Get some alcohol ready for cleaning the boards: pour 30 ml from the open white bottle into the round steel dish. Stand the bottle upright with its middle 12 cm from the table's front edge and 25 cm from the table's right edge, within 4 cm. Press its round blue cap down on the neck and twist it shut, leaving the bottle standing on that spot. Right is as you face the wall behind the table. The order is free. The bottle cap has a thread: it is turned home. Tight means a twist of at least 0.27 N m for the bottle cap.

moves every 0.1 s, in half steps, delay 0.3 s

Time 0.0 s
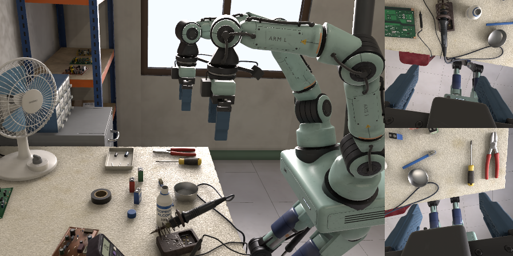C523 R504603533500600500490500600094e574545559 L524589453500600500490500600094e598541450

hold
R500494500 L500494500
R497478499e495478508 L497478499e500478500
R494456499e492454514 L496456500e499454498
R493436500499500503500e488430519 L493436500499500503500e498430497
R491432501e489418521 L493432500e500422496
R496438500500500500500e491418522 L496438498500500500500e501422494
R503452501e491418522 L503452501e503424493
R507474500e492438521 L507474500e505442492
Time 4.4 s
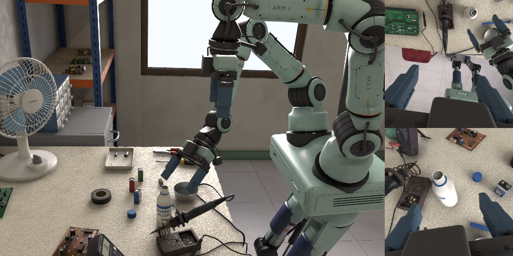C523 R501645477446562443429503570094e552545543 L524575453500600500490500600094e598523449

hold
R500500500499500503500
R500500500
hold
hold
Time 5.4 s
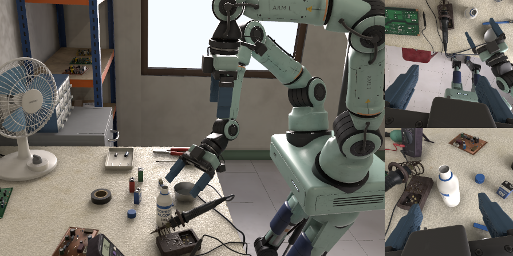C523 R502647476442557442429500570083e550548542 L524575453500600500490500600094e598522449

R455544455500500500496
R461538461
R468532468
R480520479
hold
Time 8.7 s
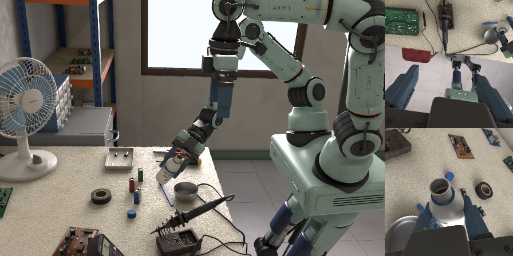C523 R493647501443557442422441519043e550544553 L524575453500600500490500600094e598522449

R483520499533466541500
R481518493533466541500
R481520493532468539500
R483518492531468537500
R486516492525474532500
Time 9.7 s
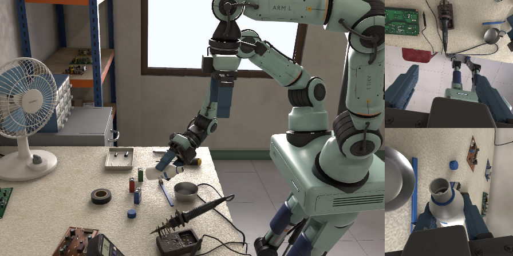C523 R488653505441553440463415462043e547551542 L524575453500600500490500600094e598522449

hold
R499502498502496503500
R498504497505494508500
R497506495510490512500
R496508493513486518500e501514471
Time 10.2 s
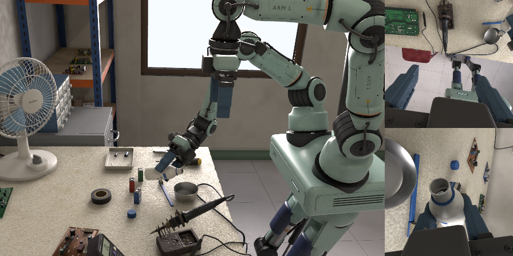C523 R487654505440553440466415459043e547552542 L524575453500600500490500600094e598522449

R495510492517484523500e502518466
R495510489519482526500
R495508489518482524500
R498504489517484523500
R497502492512488516500
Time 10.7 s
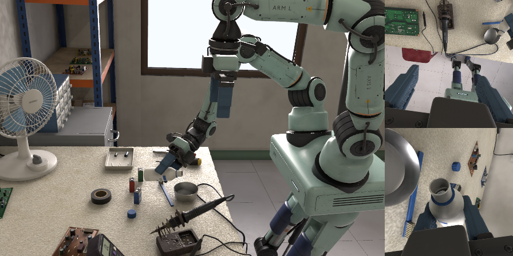C523 R487655504440552439476416452043e547554538 L524575453500600500490500600094e598522449

R500502493509492511500
hold
R500500500
hold
hold
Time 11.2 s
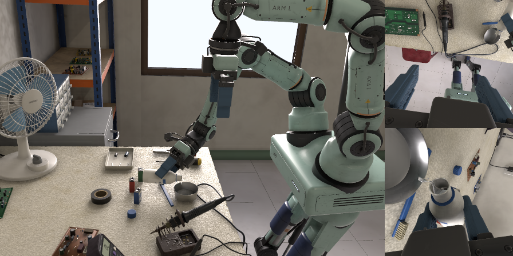C523 R486656502439550438493419441043e547556533 L524575453500600500490500600094e598523449

hold
hold
hold
hold
R501498497503496505500
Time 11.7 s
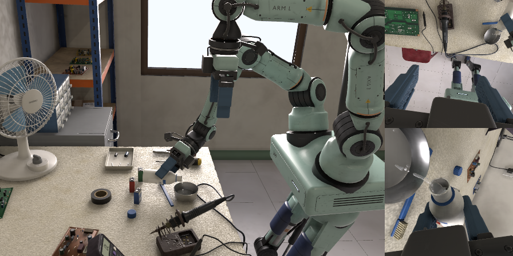C523 R486656502439550438493420441043e547556533 L524575453500600500490500600094e598523449

R500496496505494508500
hold
hold
hold
hold
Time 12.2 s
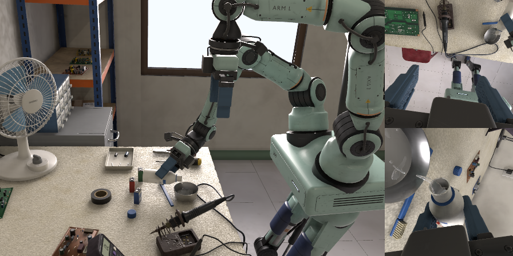C523 R486656502439550438496421439043e548556532 L524575453500600500490500600094e598523449

hold
hold
hold
hold
R501498497504498502500
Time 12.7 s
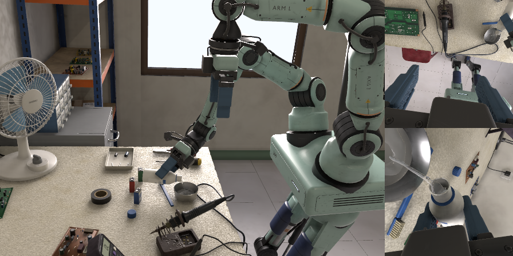C523 R486656501439550438498421439043e548556532 L524575453500600500490500600094e598523449

R500496496507494507500
R501494494508492509500
R500494496506492510500
R501496497505496508500
R500498500503498505500
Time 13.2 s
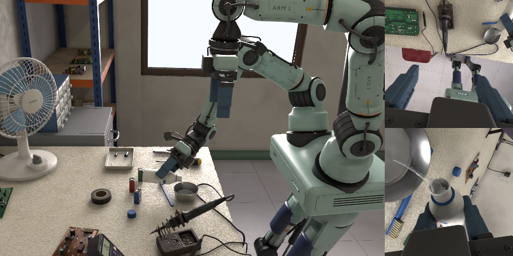C523 R486655501439550438500422437043e548556531 L524575453500600500490500600094e598523449

hold
R500500500
hold
hold
hold
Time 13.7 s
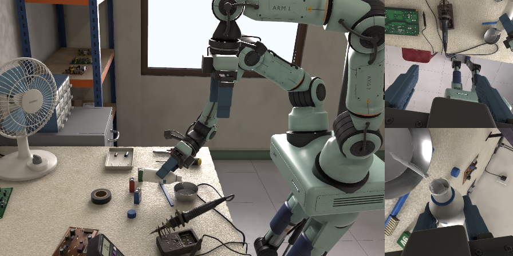C523 R486655501439549438505424435043e549556530 L524575453500600500490500600094e598523449

hold
R501498497502498503500
R501496497503496505500
R501496497505496504500
hold
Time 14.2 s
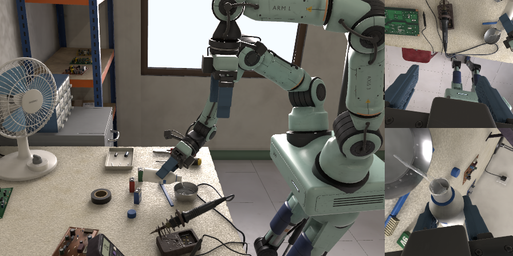C523 R486655500439549438505424435043e549556530 L524575453500600500490500600094e598523449

hold
hold
hold
hold
hold
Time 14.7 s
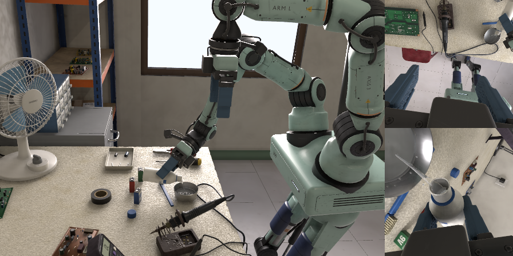C523 R486654500439549438508426433043e549556530 L524575453500600500490500600094e598523449

hold
R500500500501498502500
R501498497
hold
R501498497501500502500
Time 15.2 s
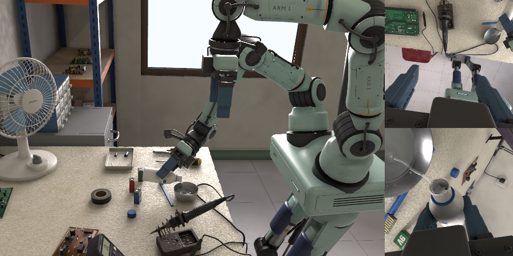C523 R486654500439549438508426433043e549556530 L524575453500600500490500600094e598523449

R500500500
hold
hold
hold
hold
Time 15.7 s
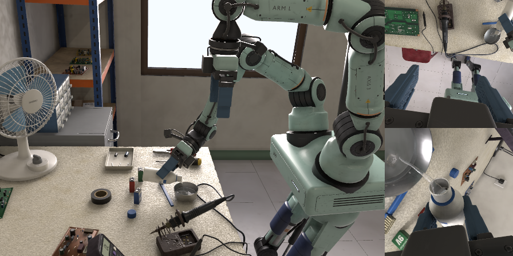C523 R486654500439549438509426433043e549556529 L524575453500600500490500600094e598523449

hold
R500498500501498502500
L498502501
L490512504500492500500
R500500500500500500500 L479526508500484500495
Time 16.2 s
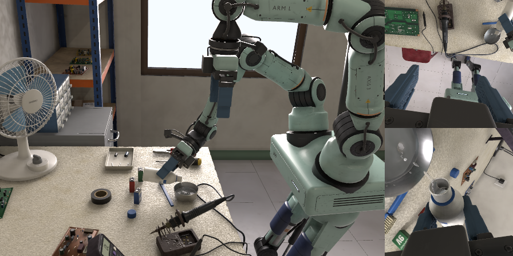C523 R486654500439549438509426433043e549556529 L524575453500600500490500600094e598523449

R499502503493506493500 L465544515500474500500
R501506509487512482500 L451560519500464500491
R501508516476522470500 L439572524500456500500
R501508521468530461500 L434578527500452500496
R505500523463536452500 L434580527500450500500
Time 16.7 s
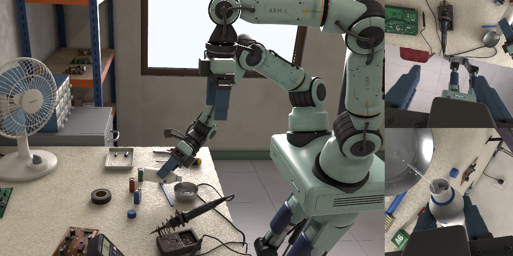C523 R486654500439549438508426434043e549556530 L520579454500600500482500598085e594524449

R508490524460540447500 L434580527499448503496
R512482523458542444500 L434580527499448503500
R517478523457544442500 L434580527499448503497
R521478527457542442500 L436580526500448500500
R526480531457540439500 L435578524500448500496
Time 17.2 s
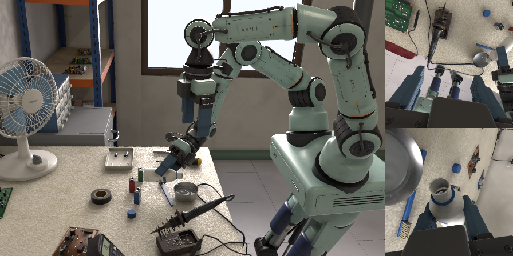C523 R487654504440552439473416453043e547552540 L508594459500600500451500587077e581529452

R532482539457538439500 L435578524500448500500
R538486545458534437500 L434578527501448502496
R541486550457532435500 L434580527501448502500
R540488553457530435500 L434580527499448503497
R541486554457530435500 L434580527498448501500
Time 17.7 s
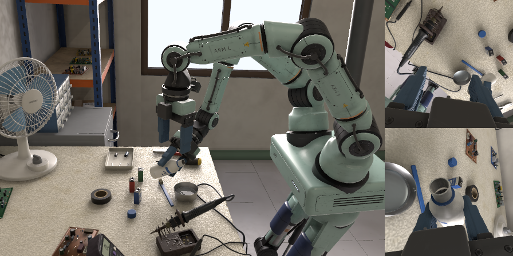C523 R492650510445558440433426491043e549546555 L495609464500600500424500565066e567538458

R541486554458530434500e515492580 L434582527498448501496
R541486554458530434500e518494569 L433584528500448500500
R539490551460528436500 L432588526501450502497
R535510544465524444500 L434604523501454502500
R528532534472518456500 L440618517501464502500
